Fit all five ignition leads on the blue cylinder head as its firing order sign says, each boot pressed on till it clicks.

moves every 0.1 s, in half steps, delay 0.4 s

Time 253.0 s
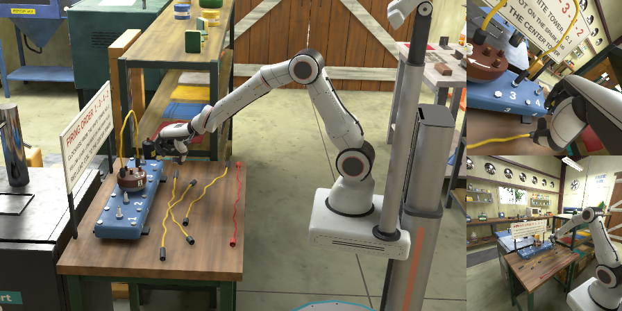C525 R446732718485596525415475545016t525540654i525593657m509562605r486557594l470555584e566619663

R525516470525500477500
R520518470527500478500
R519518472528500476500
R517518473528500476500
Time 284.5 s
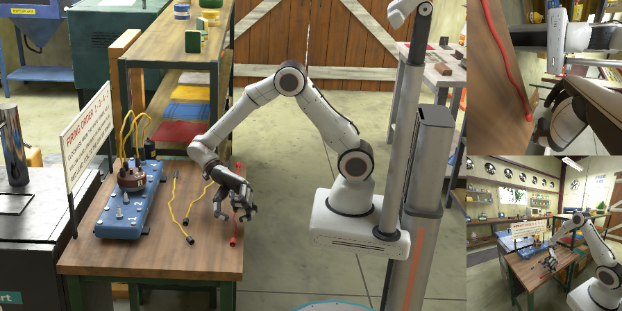C525 R510742621494559420600500493016t524540654i525593657m508562605r486557594l469555585e553627658

hold
hold
hold
hold
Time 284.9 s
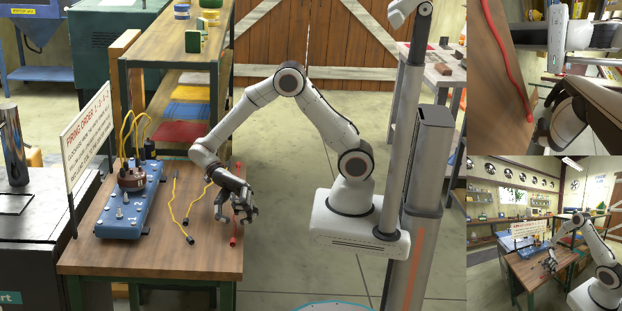C525 R510743620494559420600500492016t524540654i525593657m508562605r486557594l469555585e552628658

R501508489
R501518476500502500500
R499528468
R500534466500502500500
R500536473
R501532485
R502524492
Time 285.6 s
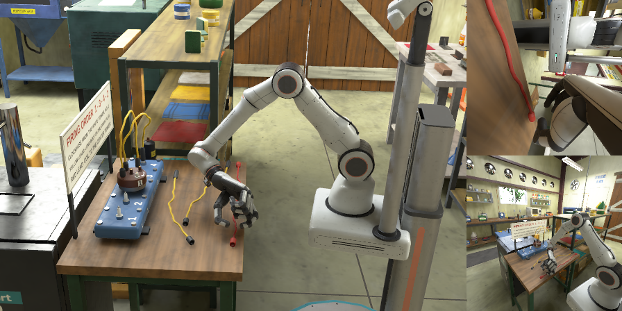C525 R510746617494559420600499492016t524540654i525593657m508562605r486557594l469555585e551629657

R502516496502502501500
R503508499
hold
hold
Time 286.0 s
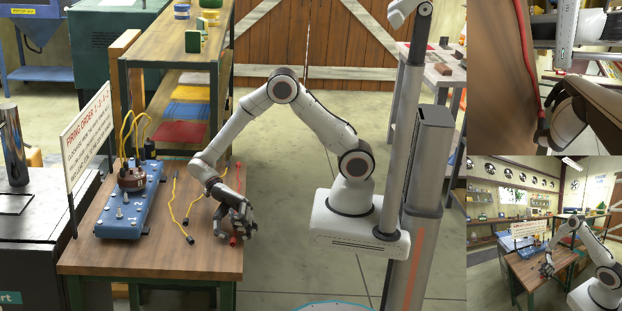C525 R510754611493559420600499491016t524540654i525593657m508562605r486557594l469555585e547633655

Rt500503500i500497500
R501498498t500505500i500495500
Ri500495500
R501498498i500495500
R503498499t500502501i500495500
